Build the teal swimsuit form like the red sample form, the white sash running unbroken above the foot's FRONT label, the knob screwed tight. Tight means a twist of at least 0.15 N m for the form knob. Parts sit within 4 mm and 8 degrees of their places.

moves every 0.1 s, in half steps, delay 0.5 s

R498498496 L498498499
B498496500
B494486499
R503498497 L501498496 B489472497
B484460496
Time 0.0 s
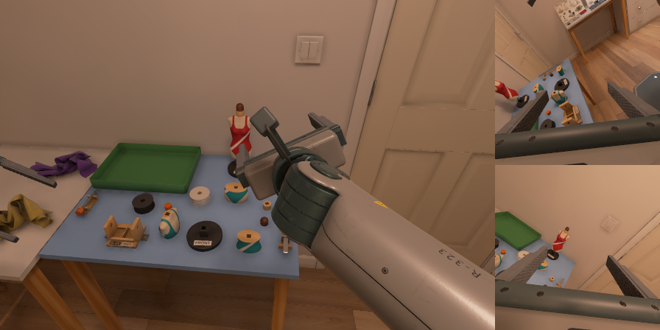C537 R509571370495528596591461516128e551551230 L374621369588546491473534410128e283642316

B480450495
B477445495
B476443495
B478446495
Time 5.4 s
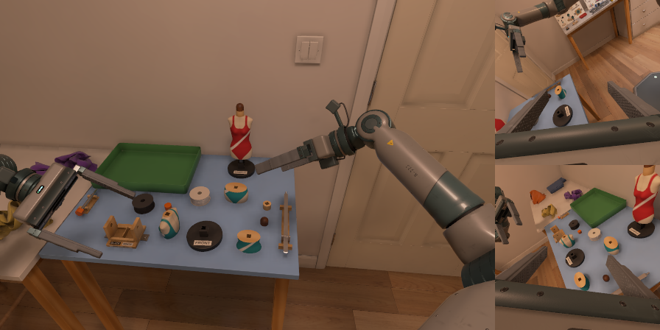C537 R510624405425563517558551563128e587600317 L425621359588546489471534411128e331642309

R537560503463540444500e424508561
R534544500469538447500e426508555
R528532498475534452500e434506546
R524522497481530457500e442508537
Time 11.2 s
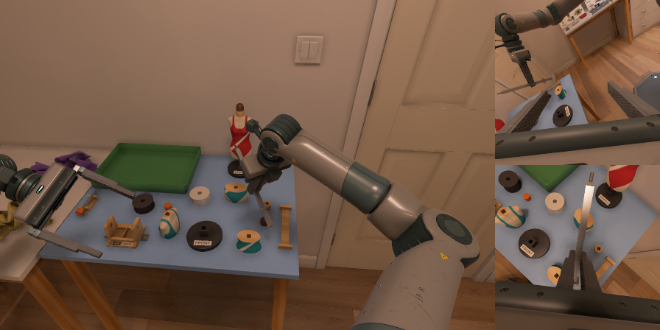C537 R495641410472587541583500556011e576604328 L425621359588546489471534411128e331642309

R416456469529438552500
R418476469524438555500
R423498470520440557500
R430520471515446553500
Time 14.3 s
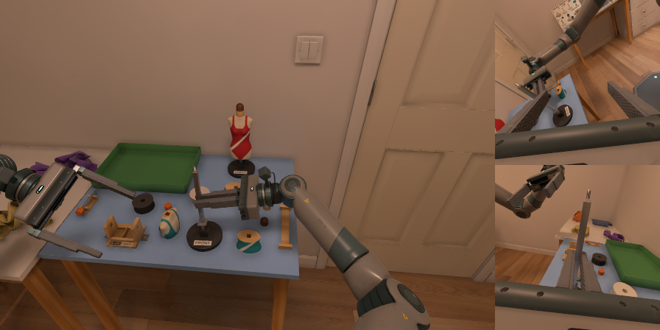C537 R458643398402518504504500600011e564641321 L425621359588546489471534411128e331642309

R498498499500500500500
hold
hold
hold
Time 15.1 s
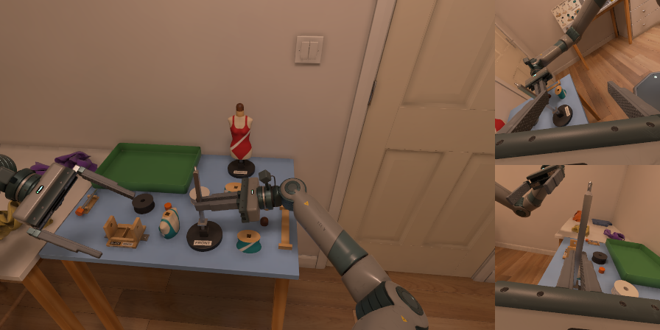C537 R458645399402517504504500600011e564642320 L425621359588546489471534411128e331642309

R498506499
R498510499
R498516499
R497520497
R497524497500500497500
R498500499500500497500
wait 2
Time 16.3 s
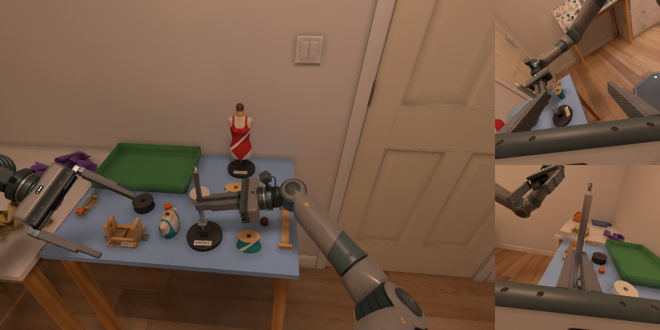C537 R459645398401516504504500600011e563643320 L425621359588546489471534411128e332643309

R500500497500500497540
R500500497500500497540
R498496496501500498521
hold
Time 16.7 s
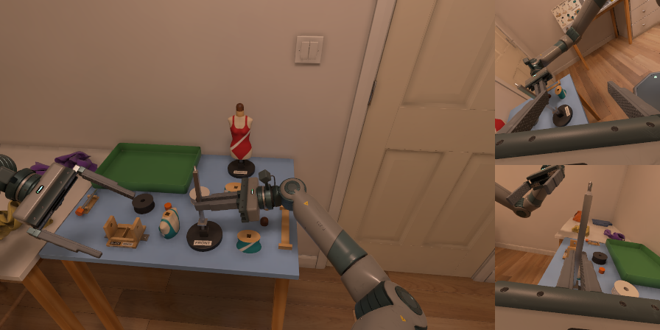C537 R458645399401517504504500600011e563643320 L425621359588546489471534411128e331642309

hold
R507496498500500500500
R525494498
R555488497
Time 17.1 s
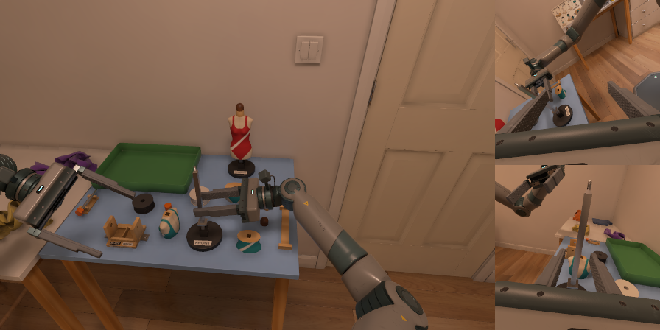C537 R458645398402518504504500600065e564642320 L425621359588546489471534411128e331642309

R588482497
R615480502500500497503
R630480518499500489500
R623490548500500476503
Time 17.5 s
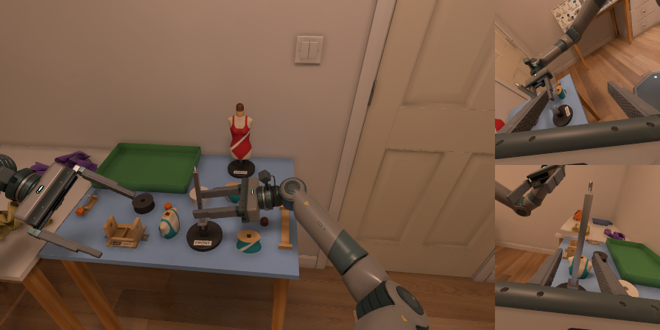C537 R459645398402518504504500600065e564642320 L425621359588546489471534411128e331642309

R587504592498502456500
R547520628497506439503
R517532655496512428500
R503540661495516424500
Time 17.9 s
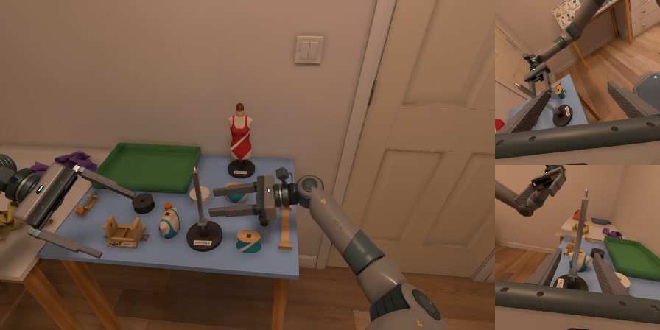C537 R475643399402519504504500600068e571638317 L425621359588546489471534411128e331642309

R501548649495520429500
R502550626494520439500
R502548592495518454500
R502540562498512466500
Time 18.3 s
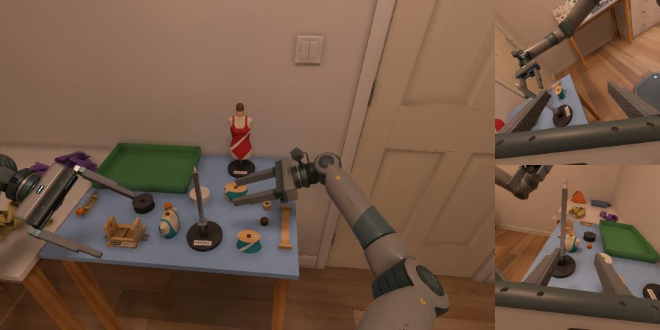C537 R486645415410543505506500600074e566626329 L425621359588546489471534411128e331642309

R500526534
hold
hold
hold
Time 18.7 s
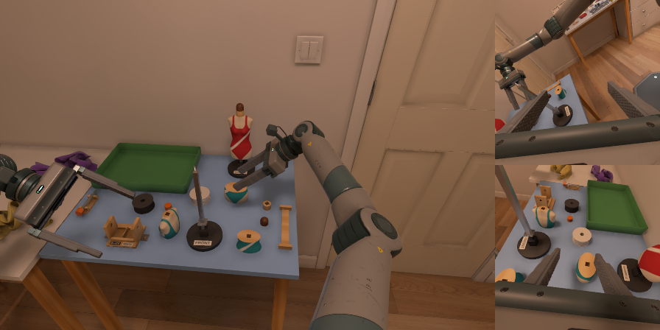C537 R486653436429569510515501599074e548612345 L425621359588546489471534411128e331642309

hold
hold
hold
R494514498500502500500
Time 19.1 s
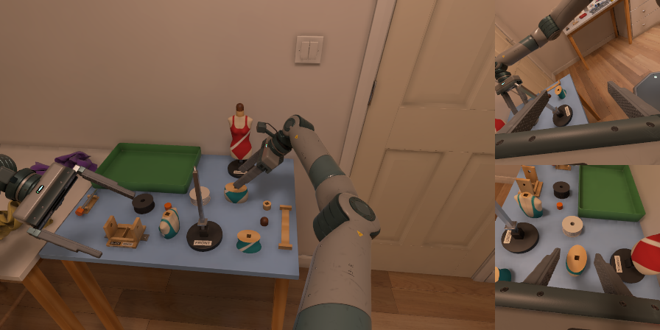C537 R486657441435575511518500598074e543610348 L425621359588546489471534411128e331642309

R490532499
R482556500
R477570502
R475576502
R476570500
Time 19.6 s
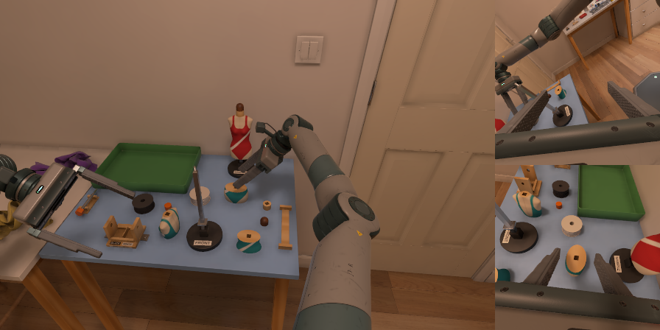C537 R486657441436576512518500598074e543610348 L425621359588546489471534411128e331642309

R482558500
R487544499
R490526499
hold
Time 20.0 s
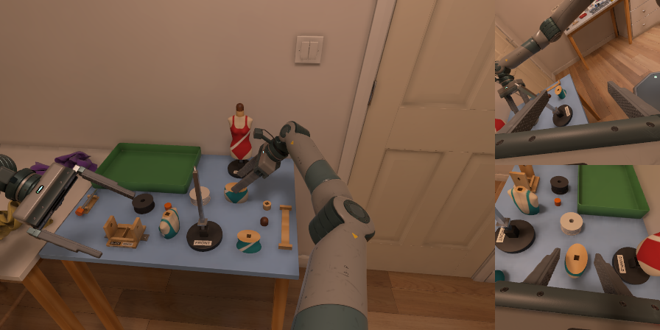C537 R484665441436576512518500598074e539614349 L425621359588546489471534411128e331642309

hold
hold
hold
R500496494500502500460
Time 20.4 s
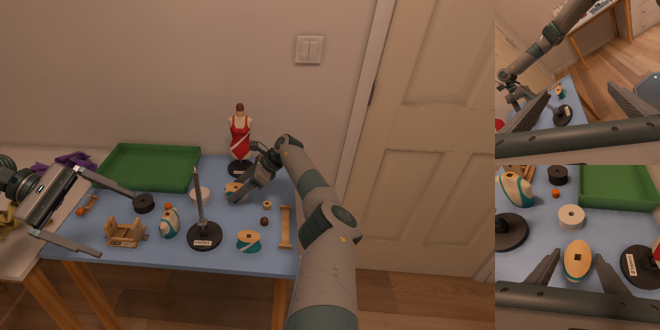C537 R481674442435575512518500598074e536617349 L425621359588546489471534411128e331642309

R500496494500502500460
R501496496500500500460
R500498497500500500490
R500494497500500500490
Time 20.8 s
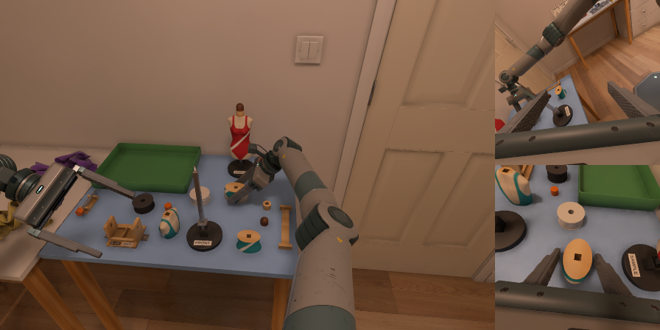C537 R480676442436576512519500598074e535617349 L425621359588546489471534411128e331642309

R498476496500500500490
R498450496
R498414493
R498382487
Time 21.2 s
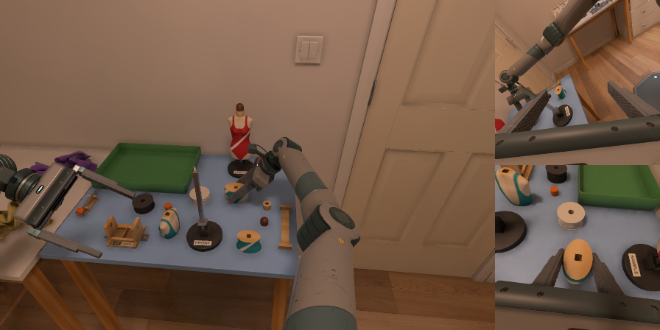C537 R480675442436576512519500598056e536618349 L425621359588546489471534411128e331642309

R494356479502498501500
R489340470
R484330457500496503500
R480330443500494503500
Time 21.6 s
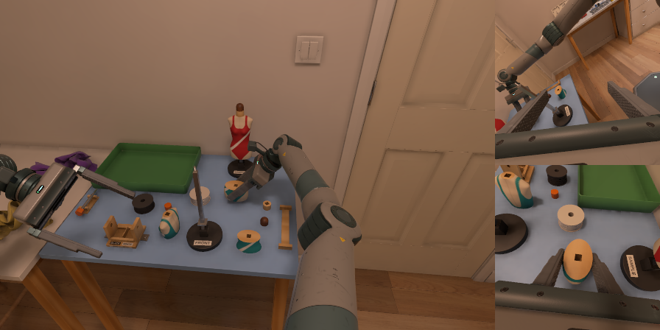C537 R480670442436576512519500598056e537616349 L425621359588546489471534411128e331642309

R473334427500494503500
R468340414500492503500
R462348403499490502500
R454354394499490502500
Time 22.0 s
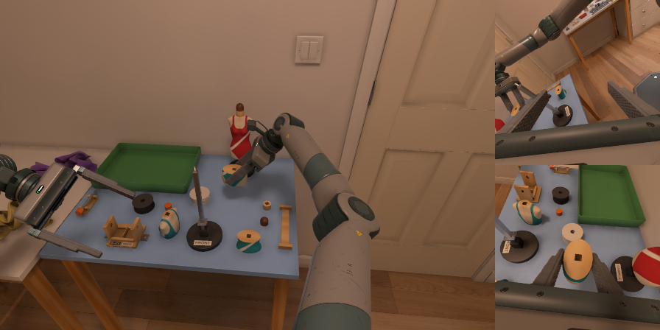C537 R479648439436575513519500598056e545607348 L425621359588546489471534411128e331642309

R444368388499488502500
R435384383497486500500
R429416383498486499500
R430448392498486499500
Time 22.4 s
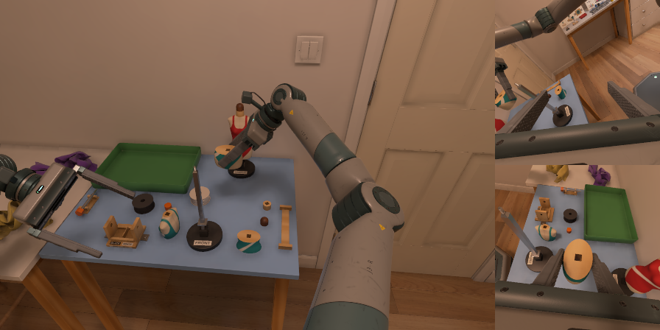C537 R475623427434575511516499599056e552599346 L425621359588546489471534411128e331642309

R440480411498488499500
R454502434
R470508458
hold
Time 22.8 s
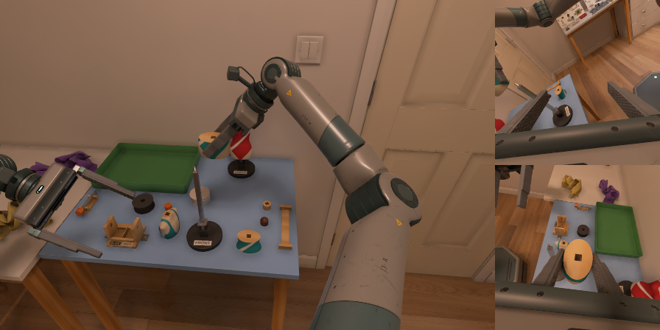C537 R467606413434575507511500599056e555594345 L425621359588546489471534411128e331642309

R494502489500498500500
hold
hold
hold
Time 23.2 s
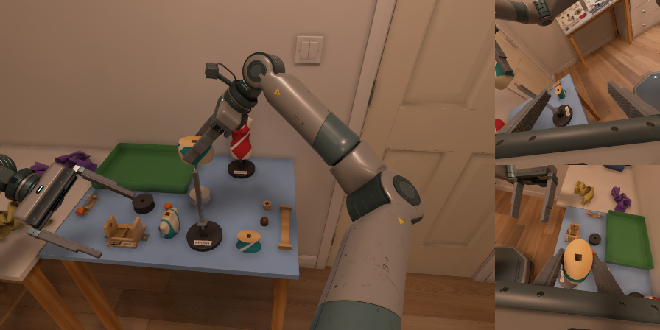C537 R459603400435576504505500600056e556592345 L425621359588546489471534411128e331642309

R500510497
R500522497
R500532497
R500538497
R500544497
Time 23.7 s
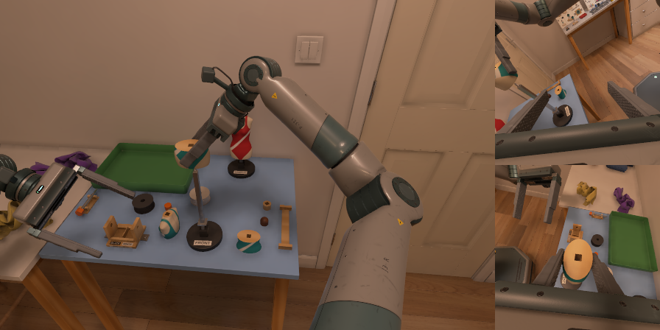C537 R457604398434575503504500600056e556593345 L425621359588546489471534411128e331642309

R500552497
R501562498
R501576498
R501588498
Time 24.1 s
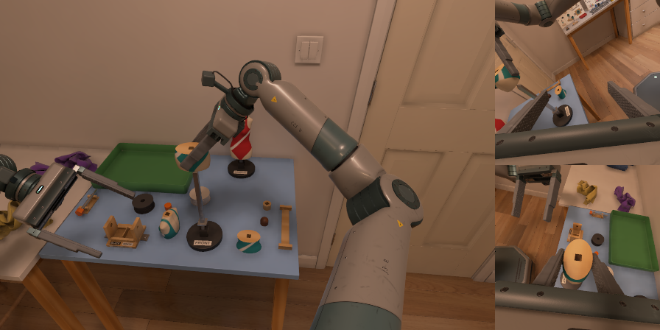C537 R457607398435576503504500600056e556595344 L425621359588546489471534411128e331642309

R500598497
R500604497
R500606497
R500608497
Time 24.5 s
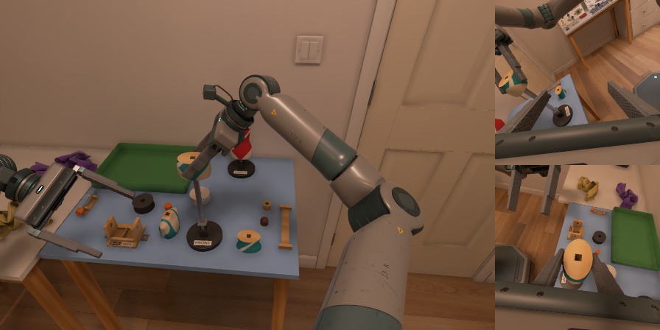C537 R457614398435576503504500600056e557599343 L425621359588546489471534411128e331642309

R500606497
R500606497
R500600497
R500584497
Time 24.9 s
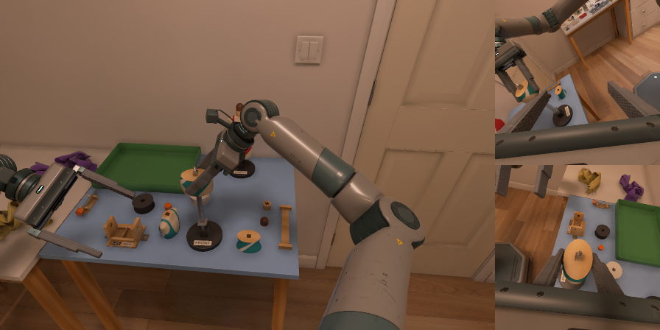C537 R457631398434575503504500600056e559609340 L425621359588546489471534411128e331642309

R500564497
R500540497
hold
hold
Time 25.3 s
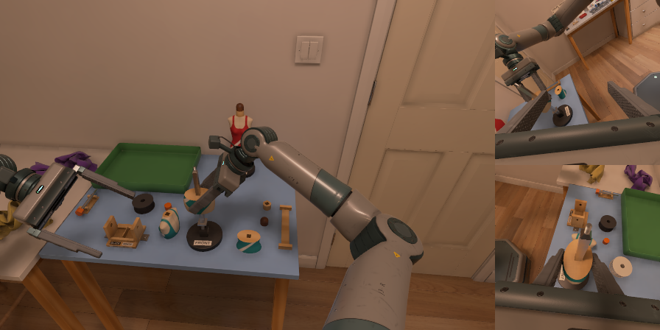C537 R457645398434575502504500600056e560615338 L425621359588546489471534411128e331642309

hold
hold
R500500497500500500536
hold
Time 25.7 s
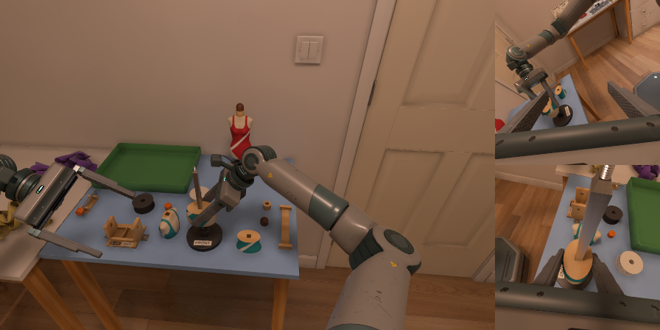C537 R457658398434575503504500600056e560621336 L425621359588546489471534411128e331642309

hold
hold
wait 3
R498496499
R506488500
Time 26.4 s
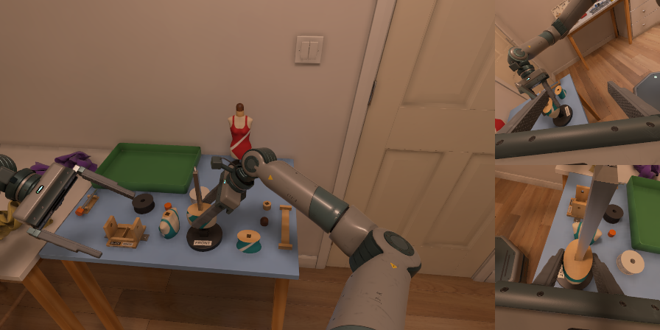C537 R458658398434575503504500600056e560621336 L425621359588546489471534411128e331642309

R518472497e510480501
R538448496
R558422494
R582410491498502499492
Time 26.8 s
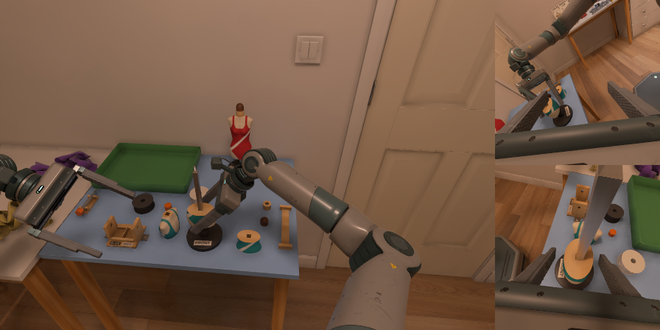C537 R458658398434575503504500600092e560621336 L425621359588546489471534411128e331642309

R603408488498504496500
R619442476498508490483
R628498465499514486500
R626548458499514480500
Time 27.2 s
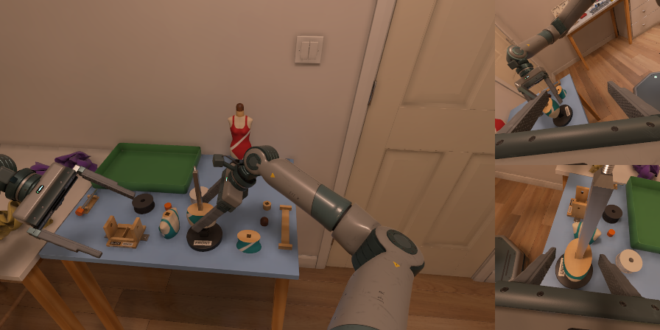C537 R460655398434575503504500600092e562619335 L425621359588546489471534411128e331642309

R616574458497512482500
R593570466497506485500
R566562475499504489500
R540546484499500492497
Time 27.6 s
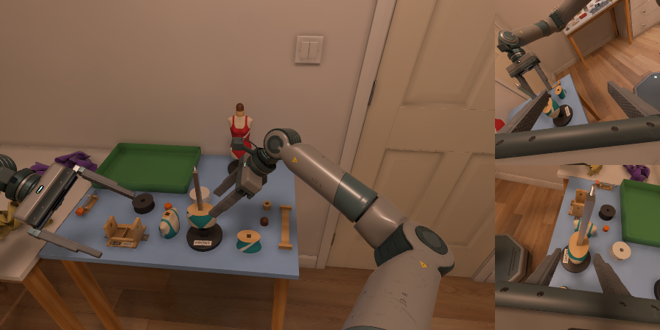C537 R476642396436577504507500600068e574610328 L425621359588546489471534411128e331642309

hold
R508512494500500497500
hold
hold
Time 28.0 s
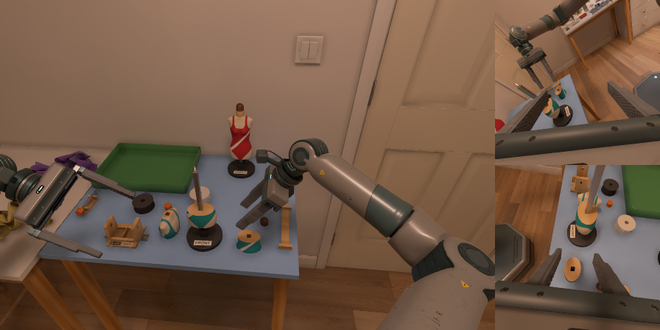C537 R492651391443582507513500599068e582610320 L425621359588546489471534411128e331642309

hold
hold
hold
R494512500
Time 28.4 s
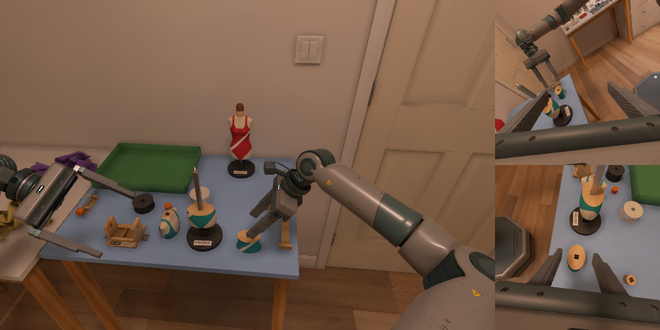C537 R497657389446584507513500599065e585611317 L425621359588546489471534411128e331642309

R490530499
R484554500
R480570501
R480576501
R480572501
R484558500
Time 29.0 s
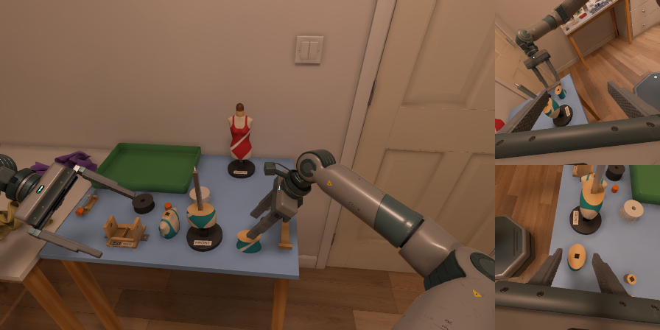C537 R497657389446584507513500599065e585611317 L425621359588546489471534411128e331642309

R487544499
R493526499
hold
hold
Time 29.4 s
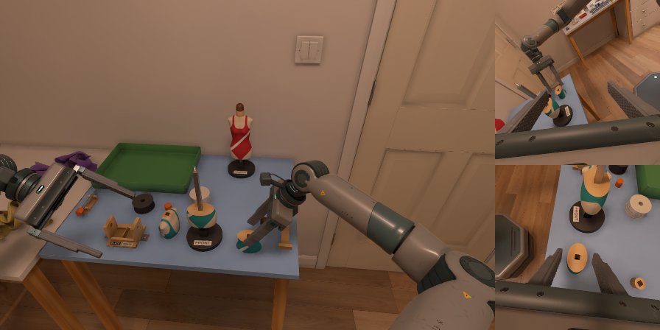C537 R495667390446584507513500599065e583615317 L425621359588546489471534411128e331642309

hold
hold
R498498499500500500460
R498498499500500500460
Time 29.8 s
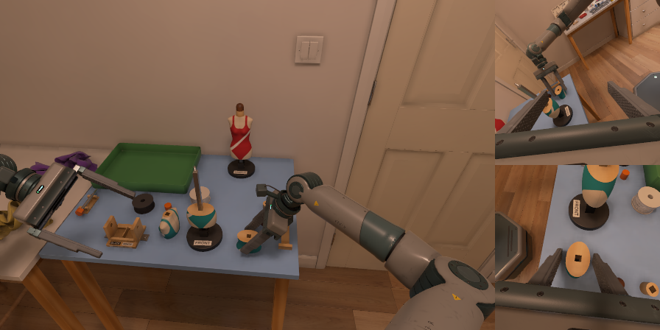C537 R493675390446584507513500599065e581619317 L425621359588546489471534411128e331642309

R500498497500500500460
R500498497500500500490
R500494497500500500490
R498478499500500500490
R498454499
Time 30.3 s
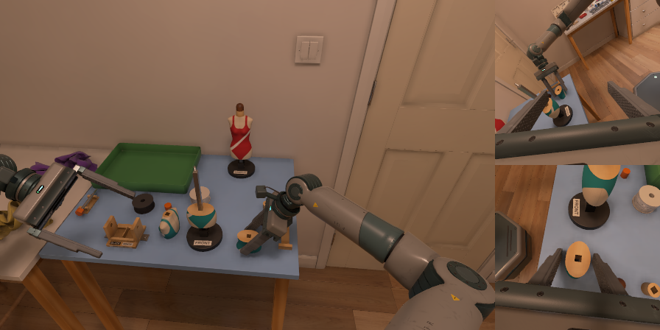C537 R493676390446584507513500599057e581619317 L425621359588546489471534411128e331642309

R496420499
R494392498
R490366499e499448523
R484346500e494442529
R477336502500498503500e483440538
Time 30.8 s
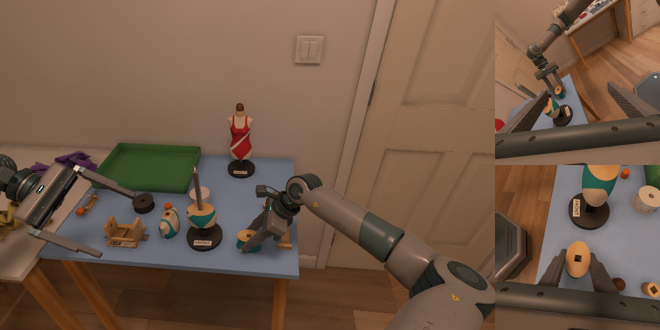C537 R493674390446584507513500599047e581618318 L425621359588546489471534411128e331642309

R470332501e476440543
R462332504500498503500
R454332505500498503500
R441336507500496503500
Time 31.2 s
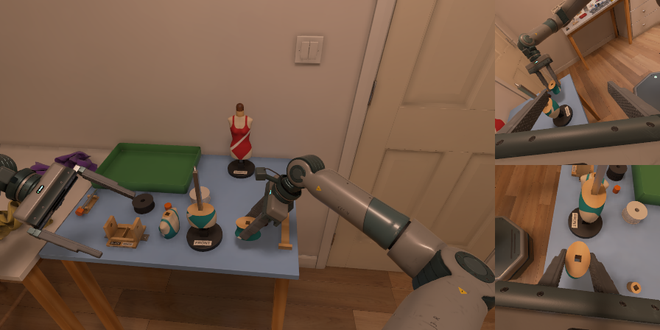C537 R492656390446584508514500599047e582611320 L425621359588546489471534411128e331642309

R431340509500494503500
R415354516500492503500
R402374521500492500500
R394412525500490497500
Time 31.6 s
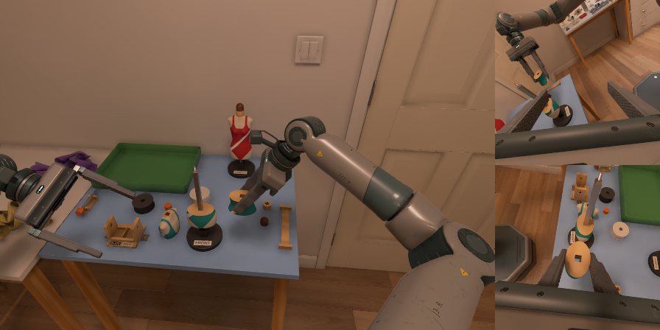C537 R488634391445583507513500599047e579604325 L425621359588546489471534411128e331642309

R394450525501490496500
R411486521501492496500
R434506515501494496500
R461510508
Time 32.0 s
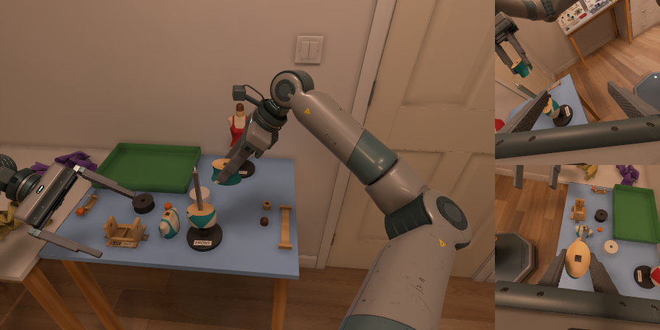C537 R475608394444582505509500600047e566592338 L425621359588546489471534411128e331642309

hold
R493502499
hold
hold
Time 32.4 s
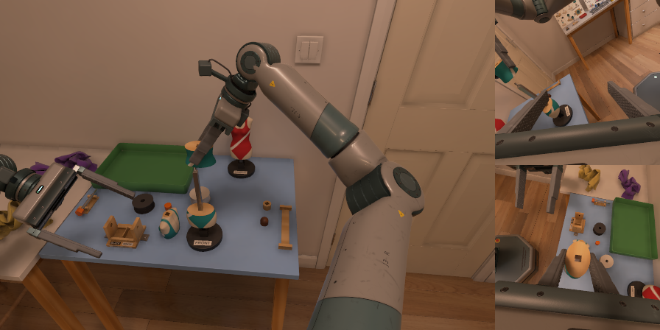C537 R461603398446584502504500600047e553588347 L425621359588546489471534411128e331642309

hold
R500508497
R500520497
R500530497
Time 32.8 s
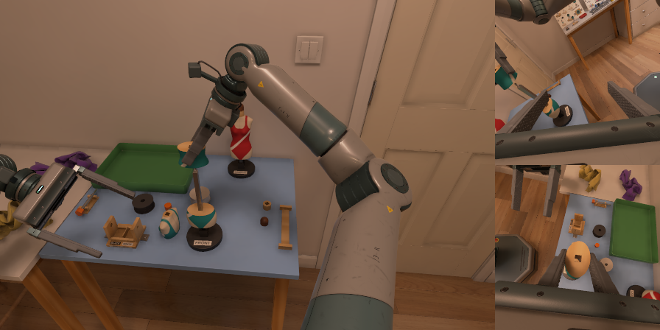C537 R458604398446584502504500600047e551588348 L425621359588546489471534411128e331642309

R500536497
R500538497
R500544497
R500554497
R500566497
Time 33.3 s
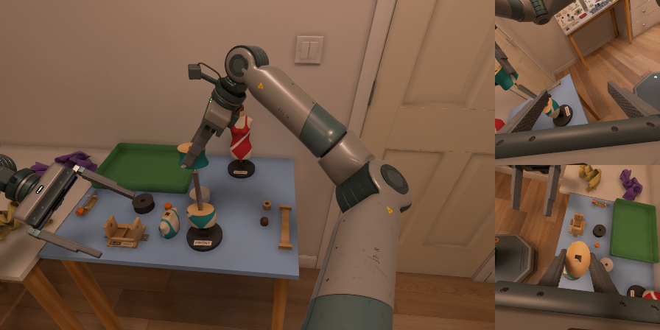C537 R458605398446584502504500600047e551589347 L425621359588546489471534411128e331642309

R500580497
R500588497
R500594497
R501596498
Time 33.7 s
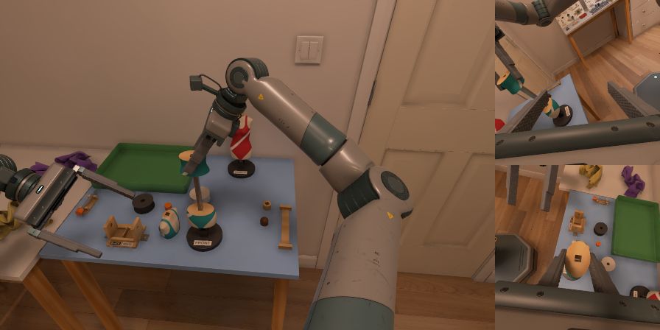C537 R458612398446584502504500600047e552593346 L425621359588546489471534411128e331642309

R501596498
R500592497
R500578497
R498558496
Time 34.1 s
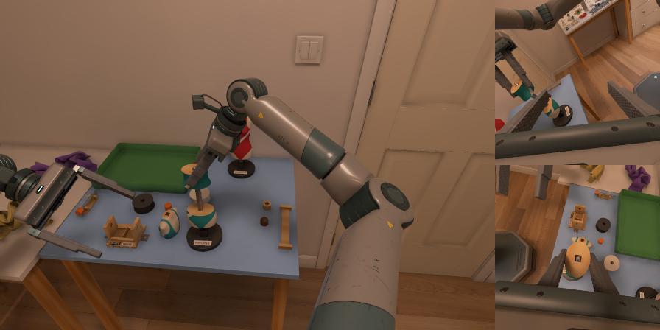C537 R458622398446584502504500600047e554599345 L425621359588546489471534411128e331642309

R500534497
hold
hold
R500500497
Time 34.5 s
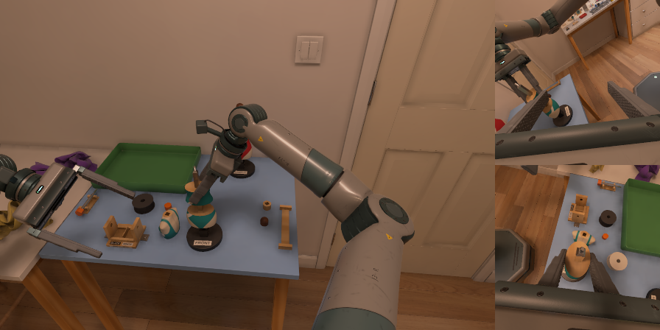C537 R459637399446584502504500600047e555606343 L425621359588546489471534411128e331642309

hold
hold
hold
hold
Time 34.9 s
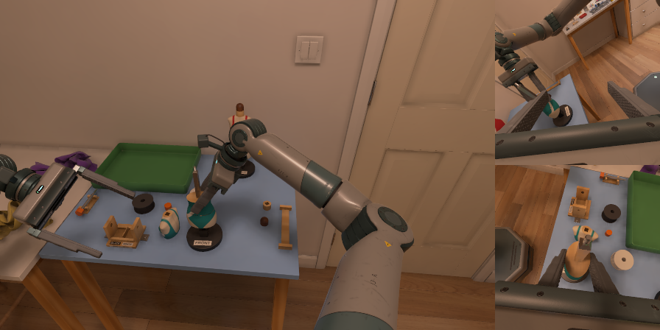C537 R459645398446584502504500600047e556610342 L425621359588546489471534411128e331642309

R500500497
hold
hold
R500500497500500500539
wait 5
R507488498 L505498507500500503500
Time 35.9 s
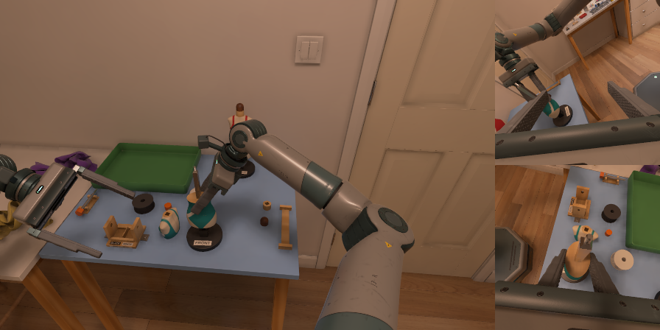C537 R459645398446584502504500600061e556611341 L425621359588546489471534411128e331642309

R518472497e513480498 L513500525496502507500
R539448497e525468493 L528502550493504518491
R561422497 L541506578489506525500
R582406491500502500500 L548514603487504534491
R602400480500502503500 L547530626485500542500
R619422457500506503500 L534552638486494549497
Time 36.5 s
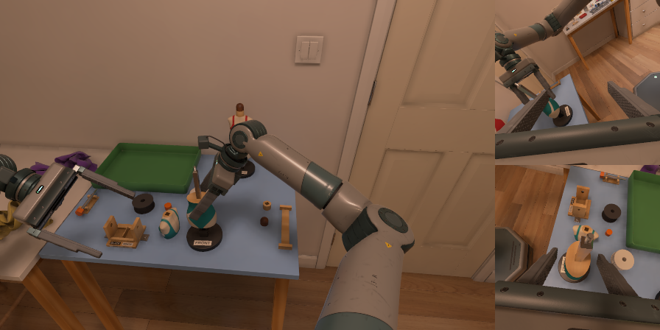C537 R459645398446584502504500600086e556611341 L425621359588546489471534411128e332642309

R630460433500508506500 L514576642487486552500
R634498412501512508500 L497590632490480552500
R635520402499514510500 L486592617492478546500
R626526403499516510500 L483582593494482537500
